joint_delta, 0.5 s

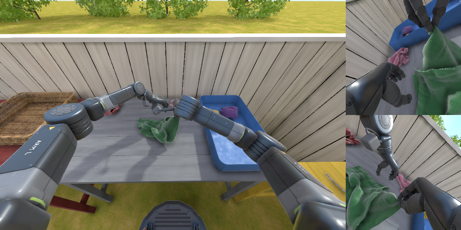R joints 61 19 -61 108 21 -92 60, 520 -20 953, 17 1 -98, 98 9 18, 0, tips 15 40 124, 22 52 126, 4 51 126, -13 47 121, -28 49 109. L joints 82 20 -92 49 115 -49 -49, 637 80 869, 2 -5 -100, -43 90 -5, 49, tips 15 -15 124, 21 -78 125, 4 -79 126, -13 -80 122, -27 -81 109. Torso joints 293. Base. Head 0 43. Camera 96 1 1386, 70 0 -71, 0 -100 0

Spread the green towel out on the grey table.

Rt504532482i497479490m501490494r500500500l500501500 L525496458578488533566501t500501500i500500500m500500500r500499500l500500500 B500500500
